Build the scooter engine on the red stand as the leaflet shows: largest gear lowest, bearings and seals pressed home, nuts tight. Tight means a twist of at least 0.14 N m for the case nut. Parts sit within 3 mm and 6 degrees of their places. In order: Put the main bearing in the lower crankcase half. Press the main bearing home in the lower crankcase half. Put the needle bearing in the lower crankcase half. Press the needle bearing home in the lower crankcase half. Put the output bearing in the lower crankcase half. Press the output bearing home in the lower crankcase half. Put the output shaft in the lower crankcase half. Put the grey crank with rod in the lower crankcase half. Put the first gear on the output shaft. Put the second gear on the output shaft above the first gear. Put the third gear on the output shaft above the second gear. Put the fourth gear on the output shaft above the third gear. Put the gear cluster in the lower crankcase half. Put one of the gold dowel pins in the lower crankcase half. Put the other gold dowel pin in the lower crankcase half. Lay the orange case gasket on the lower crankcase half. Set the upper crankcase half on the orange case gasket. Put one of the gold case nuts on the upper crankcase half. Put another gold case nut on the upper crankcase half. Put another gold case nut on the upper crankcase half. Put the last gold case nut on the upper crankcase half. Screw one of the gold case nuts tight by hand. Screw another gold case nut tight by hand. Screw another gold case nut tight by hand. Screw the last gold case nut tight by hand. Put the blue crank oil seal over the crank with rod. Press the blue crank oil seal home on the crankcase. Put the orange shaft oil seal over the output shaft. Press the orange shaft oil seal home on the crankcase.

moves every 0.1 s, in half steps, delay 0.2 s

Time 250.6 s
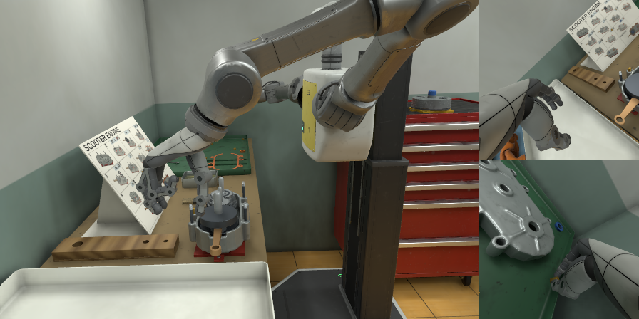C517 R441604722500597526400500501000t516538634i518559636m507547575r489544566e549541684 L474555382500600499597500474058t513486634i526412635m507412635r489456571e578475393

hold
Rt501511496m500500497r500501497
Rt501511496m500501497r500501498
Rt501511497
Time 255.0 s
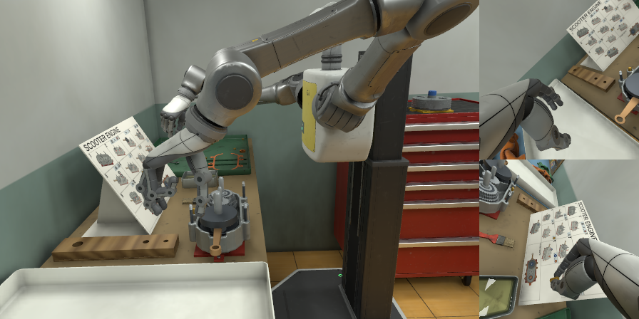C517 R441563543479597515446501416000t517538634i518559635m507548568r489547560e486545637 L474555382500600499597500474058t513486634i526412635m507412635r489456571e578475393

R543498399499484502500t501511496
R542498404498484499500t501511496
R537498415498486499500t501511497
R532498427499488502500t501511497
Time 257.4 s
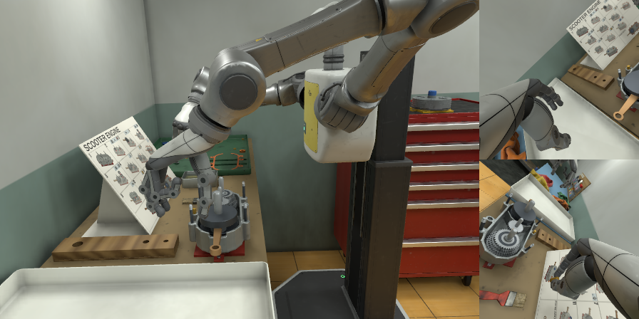C517 R462564497477597509465500406000t517538634i518559635m507548568r489547560e481545597 L479555378501600499597499474058t513486634i526412635m507412635r489456571e586475387

Rt501511497 L502498501 B450539500
Rt501511496 B450540499
Rt501511496 B452539499
Rt501511497 B456535500
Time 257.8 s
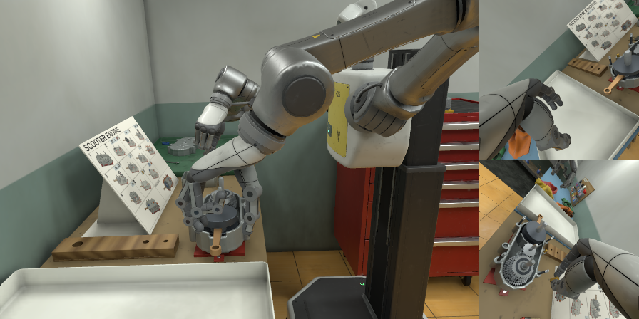C517 R482563481476597510465501406000t516538634i518559635m507548568r489547560e502545581 L499555362500600500597500474058t513486634i526412635m507412635r489456571e605475371

Rt500511497 B462530500
Rt500511497 B471523500
Rt501511496 B481515500
Rt501511496
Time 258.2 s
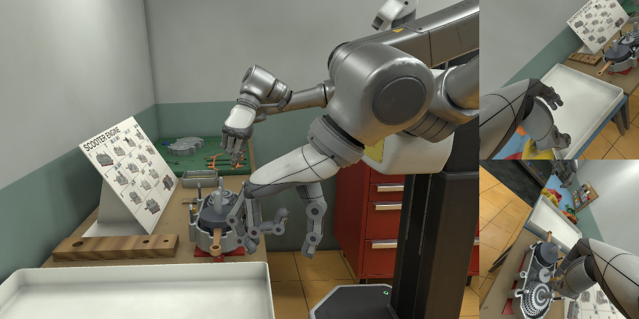C517 R500563467476597510464501407000t516538634i518559635m507548568r489547560e518545568 L516555347500600500596500474058t513486634i526412635m507412635r489456571e621475358

Rt501511496 L498498506
Rt500511497
Rt500511497
Rt500511497
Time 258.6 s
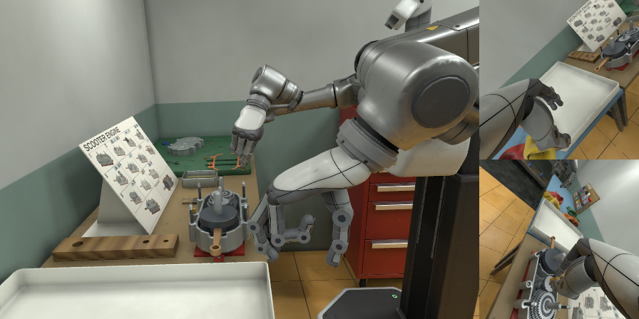C517 R503563465476597510464500407000t517538633i518559635m507548568r489547560e520545567 L519555345500600500597500474058t513486634i526412635m507412635r489456571e623475356

Rt501511497
Rt500511497
Rt500511496
Rt501511496
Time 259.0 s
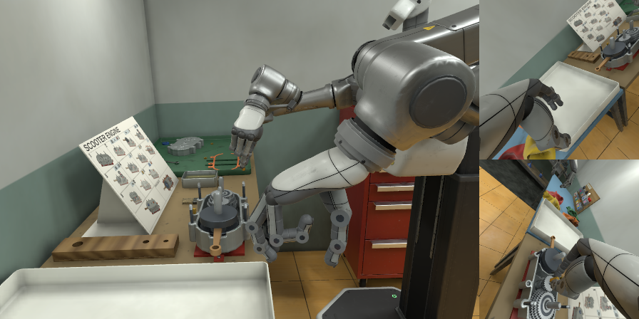C517 R503563465476597510464500407000t516538634i518559635m507548568r489547560e520545566 L520555345500600500597500474058t513486634i526412635m507412635r489456571e623475356

Rt500511496
Rt500511497
R503510500t500511497
R503532500t500511497
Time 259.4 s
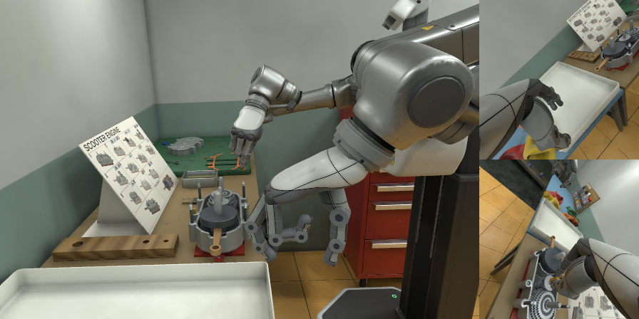C517 R502563465476597510464500407000t517538634i518559635m507548568r489547560e520545566 L519555345500600500596500474058t513486634i526412635m507412635r489456571e623475356

R503552497t500511497
R503562497t500511496
R501560498t500511496
R503554500t500511496
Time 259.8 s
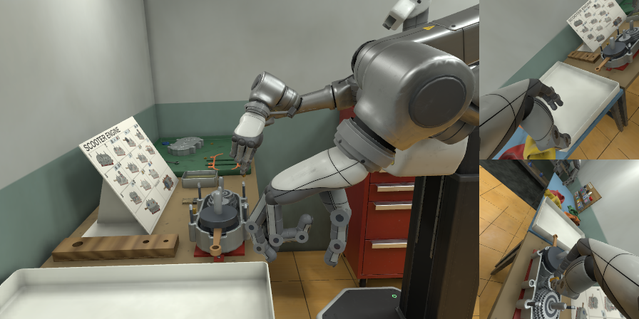C517 R503571464476597510464500407000t516538634i518559635m507548568r489547560e521551567 L519555345500600500596500474058t513486634i526412635m507412635r489456571e623475356

R503542500t500511497
R503528500t500511497
R502516501t500511497
R502506501t500511497
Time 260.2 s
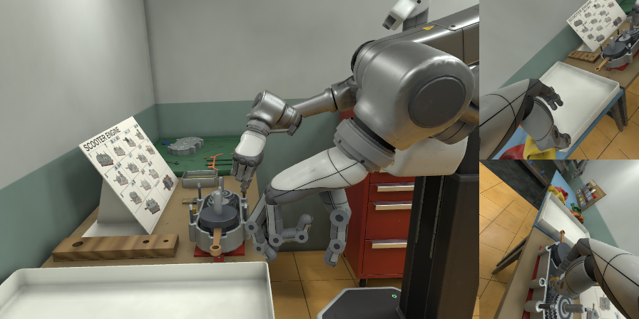C517 R503582464476597510464501407000t516538634i518559635m507548568r489547560e523558567 L519555345500600500596500474058t513486634i526412635m507412635r489456571e623475356

Rt500511496
Rt500511496
Rt500511496
Rt500511497
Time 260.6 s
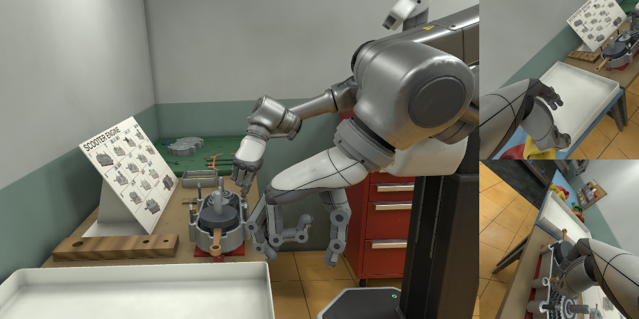C517 R503583463476597510464501407000t517538634i518559635m507548568r489547560e523558567 L519555345500600500596500474058t513486634i526412635m507412635r489456571e623475356

Rt500511497
Rt500511497
R503498503t500511497
Rt500511496
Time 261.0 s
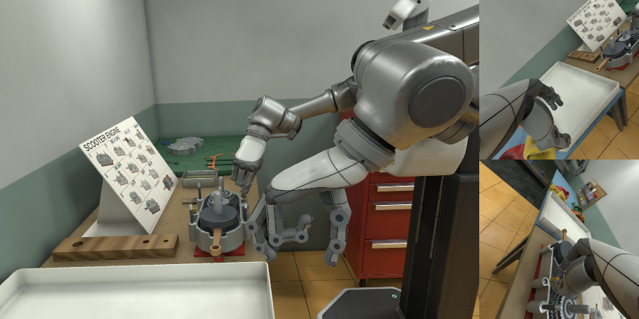C517 R503583463476597510464500407000t516538634i518559635m507548568r489547560e523558567 L519555345500600500596500474058t513486634i526412635m507412635r489456571e623475356

Rt500511496
R503500503499500502500t500511496
R506504502495500503500t500511497
R506506502495500503500t500511497
R505508504495500503500t500511497
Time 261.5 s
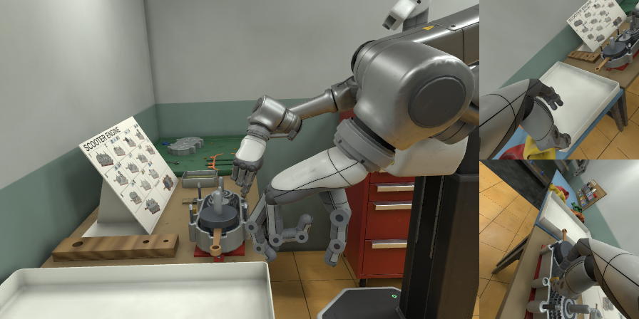C517 R503584464476597509464500407000t517538633i518559635m507548568r489547560e524560568 L519555345500600500596500474058t513486634i526412635m507412635r489456571e623475356

R503510503t500511497
R503510503t500511496
R503510503t500511496
R503510503t500511496
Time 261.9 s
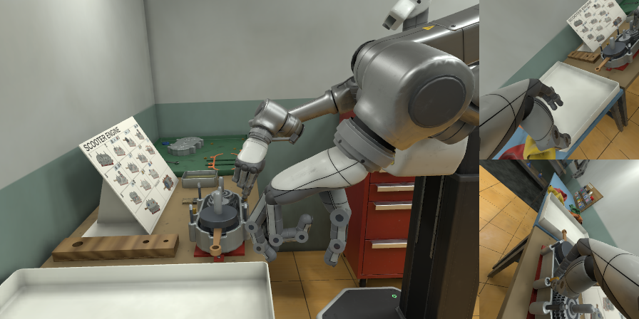C517 R503585464474596506464496407000t516538634i518559635m507548568r489547560e525562569 L519555345500600500596500474058t513486634i526412635m507412635r489456571e623475356

R502510501t500511497
R502508501t500511497
R502510501t500511497
R502512501t500511497
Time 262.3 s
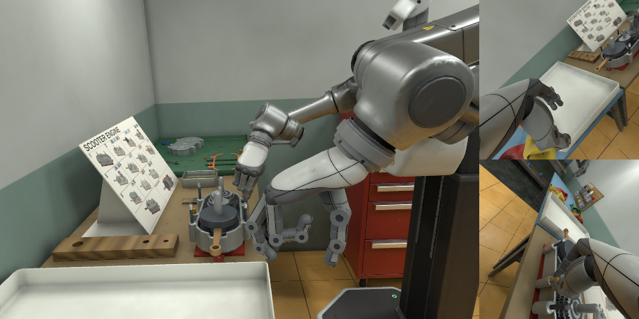C517 R503588464474596506464496407000t517538634i518559635m507548568r489547560e526564569 L519555345500600500596500474058t513486634i526412635m507412635r489456571e623475356

R500510503t500510497
Rt500503499i501496499
Rt499502500i500497499m500500502r500499501
R500502503t499495502i500502502m499499513r500496511
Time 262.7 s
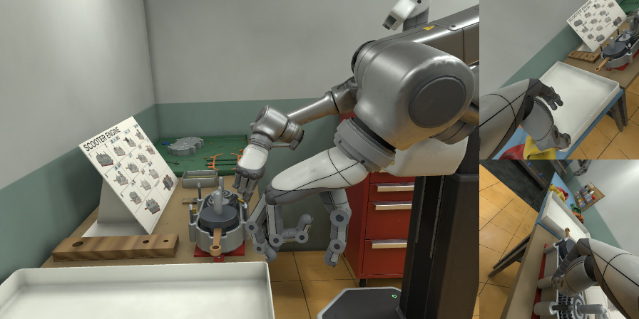C517 R503589463474596506465496407000t517542633i518554634m507548567r489547560e526565569 L519555345500600500596500474058t513486634i526412635m507412635r489456571e623475356

Rt499498501i499502501
R502498501t500503499i500499499m500500507r500499506
Rt501509498i501495498m500500498r500501498
Rt501509498i501493498r500500497
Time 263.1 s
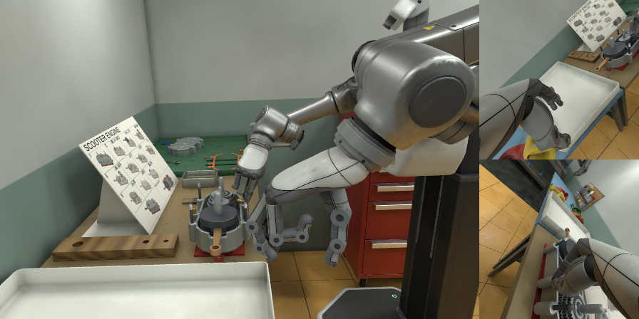C517 R504589463474596506465496407000t517539634i518554635m506547579r489543570e526565569 L519555345500600500596500474058t513486634i526412635m507412635r489456571e623475356

Rt500509497i501492497m500500497r500500497
Rt501510497i502491497m500500497r500500497
Rt500507498i501495498m500500498r500501499
Rt500500499i500503500m500500502r500500502
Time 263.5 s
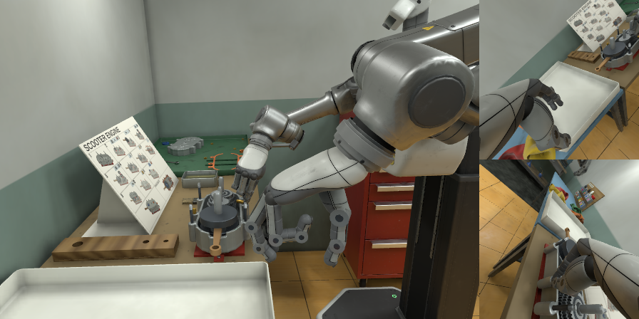C517 R504589463474596506464496407000t517542634i518553635m507547576r489544567e526565569 L519555345500600500596500474058t513486634i526412635m507412635r489456571e623475356

Rt499494500i498512500m500500505r500500505
Rt499492501i498513501m500500505r500499505
Rt499494501
hold
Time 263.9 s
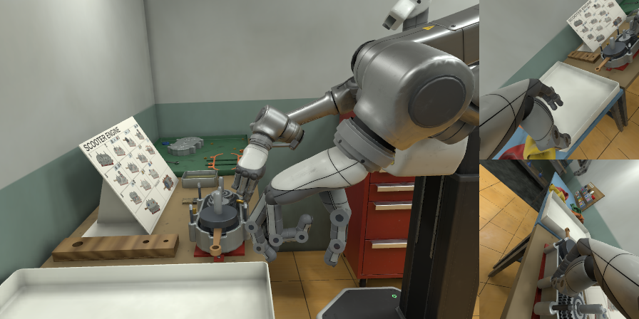C517 R504589463474596506464496407000t517539634i518560635m507547578r489544569e526565569 L519555345500600500596500474058t513486634i526412635m507412635r489456571e623475356

Ri500501500
hold
R500490503
R500478503
R502464504
